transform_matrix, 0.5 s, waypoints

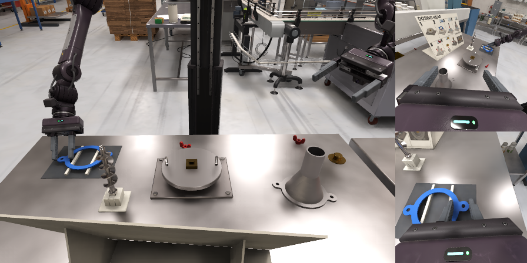R 526 -367 805, 72 24 -65, 31 -95 0, 36. L 434 396 1048, 50 -77 -40, -81 -58 8, 110. Base. Camera 1079 142 1296, -83 -13 -54, -15 99 0
right matrix: 0.621 0.309 0.720 0.526 0.200 -0.951 0.236 -0.367 0.758 -0.003 -0.653 0.805; gripper: 0.036
left matrix: 0.295 -0.812 0.505 0.434 -0.279 -0.578 -0.767 0.396 0.914 0.085 -0.397 1.048; gripper: 0.110
base: 0.000 0.000 0.000

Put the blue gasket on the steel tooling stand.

right matrix: 0.622 0.310 0.719 0.527 0.209 -0.951 0.230 -0.368 0.755 0.008 -0.656 0.822; gripper: 0.027
left matrix: 0.296 -0.811 0.504 0.434 -0.280 -0.578 -0.766 0.395 0.913 0.085 -0.399 1.048
